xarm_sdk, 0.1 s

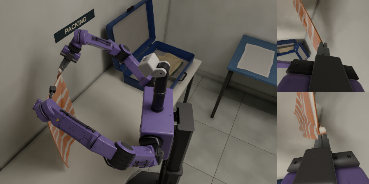R 588 -130 634, 52 34 -79, 83 0 55, 5. L 588 160 634, 43 -62 -66, 83 0 55, 2. Base. Camera 137 913 1535, 2 -71 -70, -100 -7 5
right.set_servo_cartesian([587.5, -130.1, 634.3, 144.9, -16.3, 101.2])
right.set_gripper_position(49)
left.set_servo_cartesian([587.9, 159.8, 633.6, 140.1, 30.8, 66.6])
left.set_gripper_position(15)
base.move(0.0, 0.0, 0.0)

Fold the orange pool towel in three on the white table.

right.set_servo_cartesian([594.0, -135.9, 644.5, 143.1, -16.1, 102.1])
right.set_gripper_position(38)
left.set_servo_cartesian([595.0, 161.2, 643.2, 138.7, 30.5, 65.9])
left.set_gripper_position(3)
base.move(0.1, 0.0, 0.0)
